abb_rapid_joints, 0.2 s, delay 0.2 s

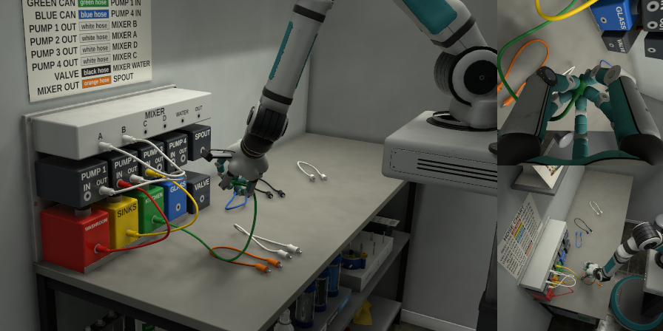R joints -30 37 125 88 -38 33, 549 103 195, 53 -40 -74, -23 -92 33, 12, tips 0 -14 143, 19 -6 145, 7 10 142, -8 13 143, -16 -5 142. Torso joints 878. Base. Camera -118 1255 641, 46 -84 -29, -87 -49 3
MoveAbsJ [-29.6,36.9,124.8,88.1,-37.7,32.6], vmax, fine, tool0;
g_MoveTo 12.2;
Set_thumb [0.0,-14.3,142.6];
Set_index [19.5,-6.2,145.0];
Set_middle [7.2,10.2,141.9];
Set_ring [-8.0,13.3,143.1];
Set_little [-15.9,-4.7,142.5];
Set_torso [878.3];
Set_base [0.0,0.0,0.0];

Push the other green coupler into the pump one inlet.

MoveAbsJ [-44.1,38.3,119.6,96.0,-46.0,20.4], vmax, fine, tool0;
g_MoveTo 0.0;
Set_thumb [-1.0,-4.3,136.5];
Set_index [0.5,-2.2,133.9];
Set_middle [-1.8,1.2,133.9];
Set_ring [-3.0,-2.7,133.1];
Set_little [3.1,2.3,130.5];
Set_base [0.1,-0.1,0.0];
